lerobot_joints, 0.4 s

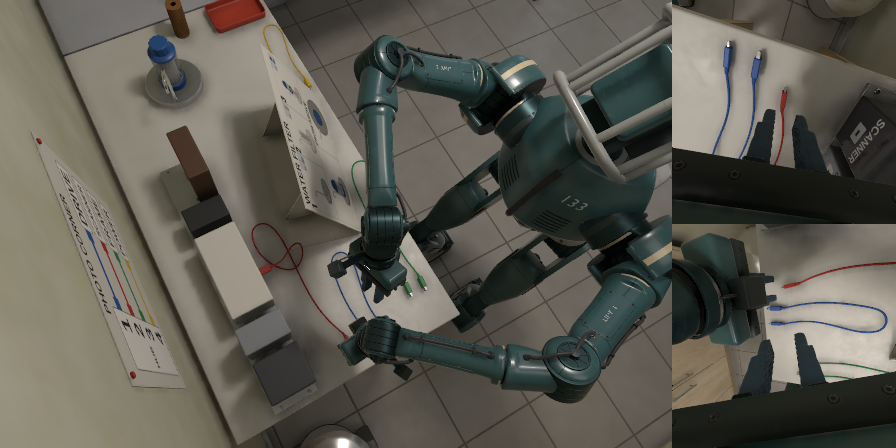R joints 119 22 -111 88 -61 64 -127, 508 -18 215, 14 30 -94, 11 -95 -29, 25. L joints 104 11 -116 64 116 -70 -44, 570 45 96, 3 -11 -99, 100 0 3, 21. Torso joints 300. Base. Camera 731 68 1134, -24 -25 -94, -84 54 7
{"right_j1.pos": 118.7, "right_j2.pos": 22.0, "right_j3.pos": -110.8, "right_j4.pos": 87.9, "right_j5.pos": -60.6, "right_j6.pos": 63.6, "right_j7.pos": -126.6, "right_grip.pos": 22, "left_j1.pos": 103.5, "left_j2.pos": 11.1, "left_j3.pos": -115.7, "left_j4.pos": 64.3, "left_j5.pos": 115.6, "left_j6.pos": -70.0, "left_j7.pos": -43.9, "left_grip.pos": 19, "t1.pos": 300.2, "forward.pos": 0.0, "left.pos": 0.0, "turn_left.pos": 0.0}

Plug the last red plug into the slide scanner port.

{"right_j1.pos": 118.0, "right_j2.pos": 25.8, "right_j3.pos": -110.1, "right_j4.pos": 90.7, "right_j5.pos": -60.8, "right_j6.pos": 61.8, "right_j7.pos": -128.2, "right_grip.pos": 22, "left_j1.pos": 101.0, "left_j2.pos": 3.6, "left_j3.pos": -117.2, "left_j4.pos": 55.9, "left_j5.pos": 115.7, "left_j6.pos": -73.9, "left_j7.pos": -38.2, "left_grip.pos": 19, "t1.pos": 300.2, "forward.pos": 0.0, "left.pos": 0.0, "turn_left.pos": 0.0}
